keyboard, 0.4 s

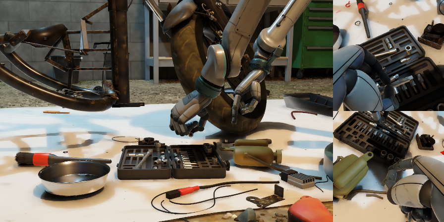R 252 181 1030, 27 93 -24, -96 27 -3, 0, tips 32 78 94, 29 110 116, 5 29 74, -8 26 69, -19 28 64. L 61 214 931, 17 92 35, 98 -20 4, 0, tips 17 -38 104, 19 -54 103, 7 -34 79, -8 -29 71, -17 -31 63. Camera 294, 0 16 99, 100 0 0

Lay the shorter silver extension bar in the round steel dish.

L> a69 r10 s46 k2 j3
